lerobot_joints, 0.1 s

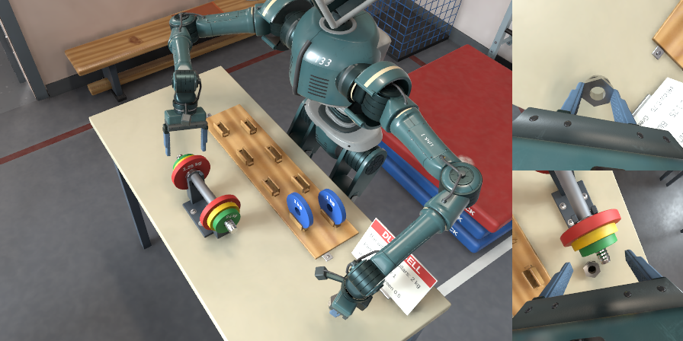R joints 81 36 -80 104 -103 78 -11, 493 -74 146, 23 25 -94, 96 -22 18, 96. L joints 100 84 -115 82 -74 76 -74, 387 528 67, -1 -21 -98, -92 -37 9, 48. Torso joints 425. Base. Camera 853 856 1199, -35 -54 -76, -84 54 0
{"right_j1.pos": 80.8, "right_j2.pos": 35.6, "right_j3.pos": -79.8, "right_j4.pos": 103.6, "right_j5.pos": -102.9, "right_j6.pos": 77.7, "right_j7.pos": -11.2, "right_grip.pos": 87, "left_j1.pos": 99.7, "left_j2.pos": 84.2, "left_j3.pos": -115.4, "left_j4.pos": 81.8, "left_j5.pos": -74.1, "left_j6.pos": 75.9, "left_j7.pos": -74.0, "left_grip.pos": 44, "t1.pos": 424.6, "forward.pos": 0.0, "left.pos": 0.0, "turn_left.pos": 0.0}

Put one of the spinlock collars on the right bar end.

{"right_j1.pos": 80.5, "right_j2.pos": 37.4, "right_j3.pos": -79.4, "right_j4.pos": 106.0, "right_j5.pos": -102.7, "right_j6.pos": 80.8, "right_j7.pos": 1.8, "right_grip.pos": 87, "left_j1.pos": 98.9, "left_j2.pos": 82.5, "left_j3.pos": -114.1, "left_j4.pos": 79.1, "left_j5.pos": -65.5, "left_j6.pos": 77.9, "left_j7.pos": -65.6, "left_grip.pos": 35, "t1.pos": 424.7, "forward.pos": 0.1, "left.pos": 0.1, "turn_left.pos": 0.0}
